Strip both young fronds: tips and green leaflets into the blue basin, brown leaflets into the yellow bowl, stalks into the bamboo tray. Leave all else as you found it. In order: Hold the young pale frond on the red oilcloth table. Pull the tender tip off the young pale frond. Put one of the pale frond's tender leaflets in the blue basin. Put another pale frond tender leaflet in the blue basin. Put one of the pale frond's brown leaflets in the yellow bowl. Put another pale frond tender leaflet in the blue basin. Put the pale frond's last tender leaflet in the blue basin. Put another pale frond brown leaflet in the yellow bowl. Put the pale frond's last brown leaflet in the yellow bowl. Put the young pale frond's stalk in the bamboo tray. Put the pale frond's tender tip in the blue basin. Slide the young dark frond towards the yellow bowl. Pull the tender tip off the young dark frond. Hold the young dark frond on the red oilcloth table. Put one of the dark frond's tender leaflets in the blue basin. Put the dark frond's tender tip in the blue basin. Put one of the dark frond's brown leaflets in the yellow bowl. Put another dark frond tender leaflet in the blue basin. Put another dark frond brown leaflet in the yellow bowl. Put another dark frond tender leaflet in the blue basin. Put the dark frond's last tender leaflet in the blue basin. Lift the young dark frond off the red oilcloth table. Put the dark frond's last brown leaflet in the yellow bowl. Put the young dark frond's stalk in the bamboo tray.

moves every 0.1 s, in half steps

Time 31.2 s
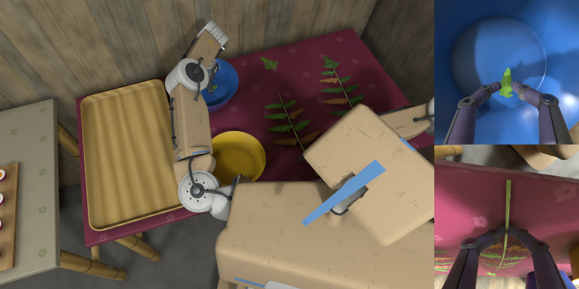C562 R566740359485591539407500464000t500492645i500507646e623652337 L482735436500599512493488599016t500516646i500483647e473655373

hold
hold
hold
L505496496
hold
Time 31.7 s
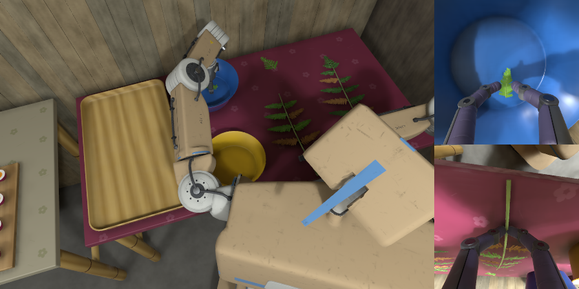C562 R566740359485591539407500464000t500492645i500507646e623652337 L483735436500599512493488599016t500516646i500483647e473655373

hold
hold
Rt500513494i500483492 Lt500497499i500506498
L502498495t500499500i500501500
L502500495t500502500i500498500
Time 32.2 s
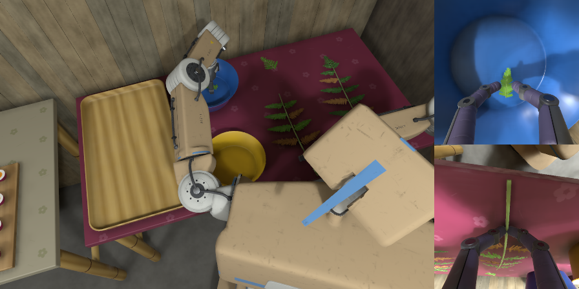C562 R566740359485591539407500464000t500492645i500508646e623652337 L483735436500599512493488599018t500517646i500483647e474655373

L502496495t500504500i500496500
L508476494t500505500i500496500
L519454489
L540434481i500498500
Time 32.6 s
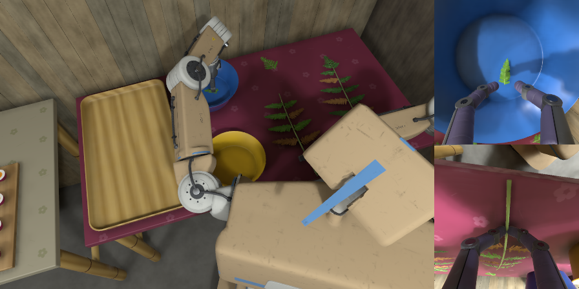C562 R566740359485591539407500464000t500492645i500508646e623652337 L486729435500599512493488599026t500522646i500479647e474653372

L559424475499500498500
L575436467496502497500
L589450463494502496500
L595466462491502495500e563482493
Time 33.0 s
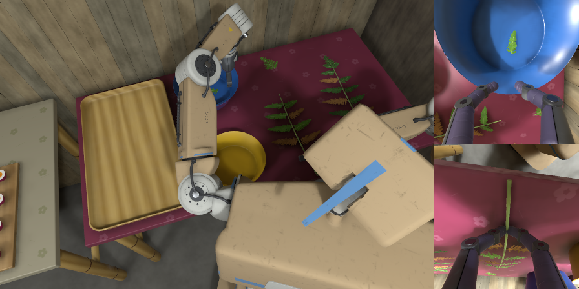C562 R566740359485591539407500464000t500492645i500508646e623652337 L503717429502599510494490599027t500522646i500478647e481645370

L599480460491502495500e565488492
L599492460493502494500e561496493
L600504460492502493500e559504494
L597516461492502493500e560514496
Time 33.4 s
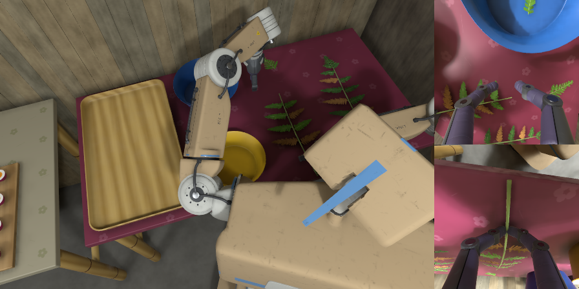C562 R566740359485591539407500464000t500492645i500508646e623652337 L524716421506600504495496600027t500522646i500478647e494642368

L593528463490502493500
L588542466492502493500i500500499
L574556470495500494500
L549568477
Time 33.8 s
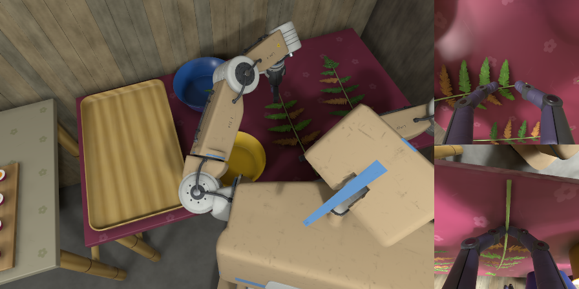C562 R566740359485591539407500464000t500492645i500508646e623652337 L543727414510599498496502600027t500522646i500478646e504649368

L527576487
L510560493
L502540495
L498520496
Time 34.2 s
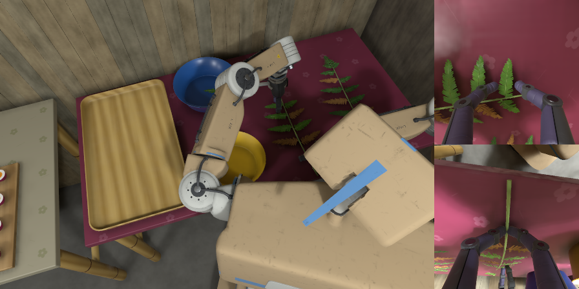C562 R566740359485591539407500464000t500492645i500508646e623652337 L545740413510599498495502600027t500522646i500478646e505657370

hold
L498498496
hold
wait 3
L496496495
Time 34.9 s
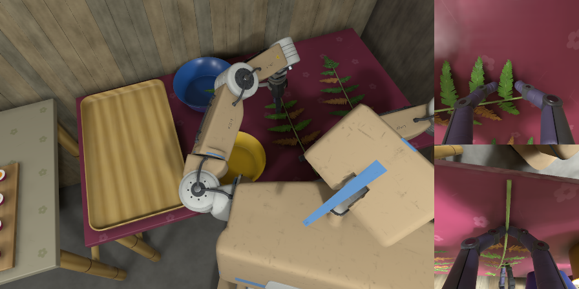C562 R566740359485591539407500464000t500492645i500508646e623652337 L545740414511599498495502600027t500522646i500478646e505658370

hold
hold
hold
Lt500495500i500504500
hold
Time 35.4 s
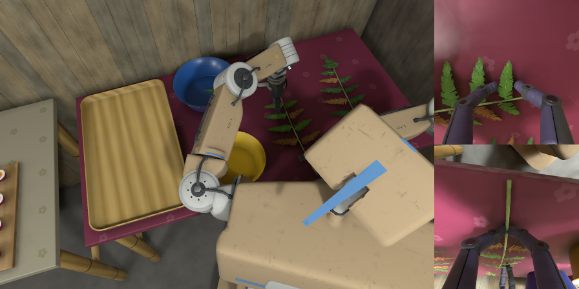C562 R566740359485591539407500464000t500492645i500508646e623652337 L544740413511599498495502600024t500520646i500480646e504657371

Lt500495500i500504500
Lt500495500i500504500
Lt500498499i500503499
Lt500497498i500505498
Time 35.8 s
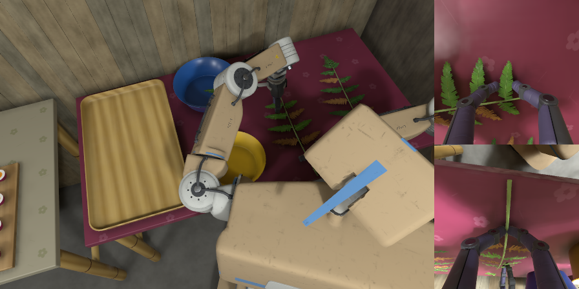C562 R566740359485591539407500464000t500492645i500508646e623652337 L544740414511599498495502600019t500517646i500481647e504657371

Lt500496498i500507498
hold
Li500506499
hold
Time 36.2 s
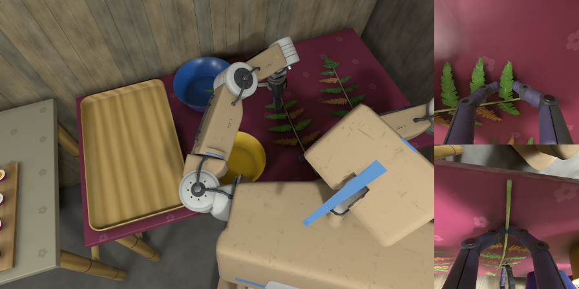C562 R566740359485591539407500464000t500492645i500508646e623652337 L544740413511599498495502600019t500517646i500482647e504657371

hold
Lt500493498i500510496
Lt500492498i500511496
hold
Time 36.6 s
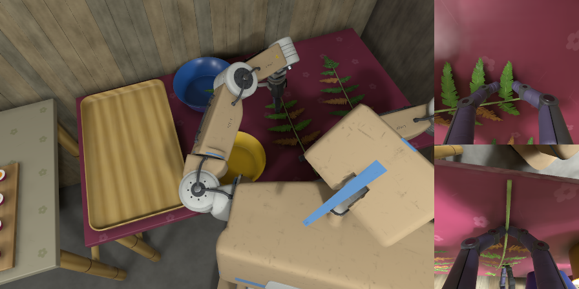C562 R566740359485591539407500464000t500492645i500508646e623652337 L544740413511599498495502600018t500517646i500482646e504657371

hold
Li500511496
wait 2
L499498498
hold
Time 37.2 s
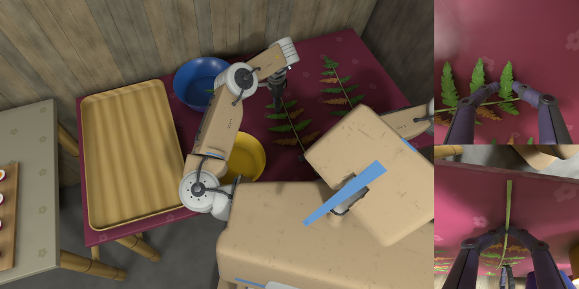C562 R566740359485591539407500464000t500492645i500508646e623652337 L544740414511599498495502600017t500516646i500482646e504658371

L497496499
L496496502
L495494504
L496494506
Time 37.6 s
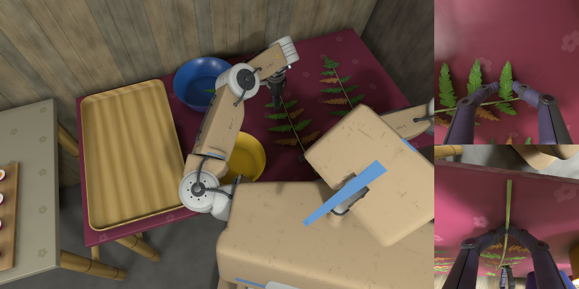C562 R566740359485591539407500464000t500492645i500508646e623652337 L544739415511599498495502600017t500516646i500482646e505658370

L496492506
L494488505500502500500
L493468503
L489448501
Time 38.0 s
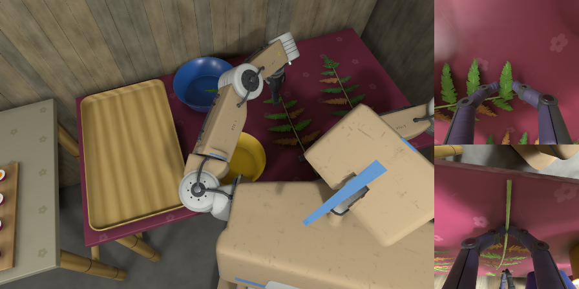C562 R566740359485591539407500464000t500492645i500508646e623652337 L543735417511599498496502600017t500516646i500482646e507657369

L470428503501496502500
Rt500512494i500482491 L449416509504494503500
L430424515504492505500
L414438518505490506500
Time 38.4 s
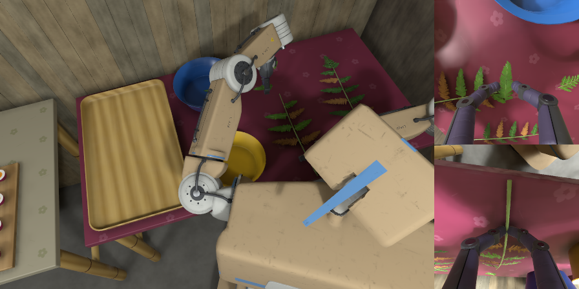C562 R566740359485591539407500464000t500492645i500508646e623652337 L530719421508600502491499600017t500516646i500482646e503647368

L404458521507488506500
L400476523507486506500
L397492526508486507500
L397506526508488507500
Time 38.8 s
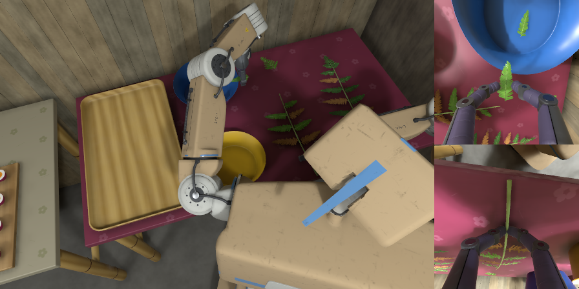C562 R566740359485591539407500464000t500492645i500508646e623652337 L509715428504600508482493598017t500516646i500482646e490642369

L401524524508488507500
L405540523507490506500
L419556520504494505500
L431568517504496503500
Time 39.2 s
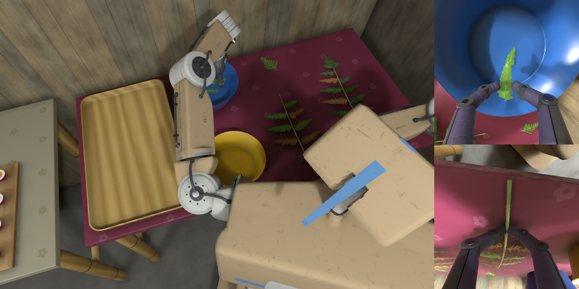C562 R566740359485591539407500464000t500492645i500508646e623652337 L489726433500599511476489596017t500516646i500482646e478647371

L452564511
L471552505e490546511
L488526499e500536509
L498506496e508514503
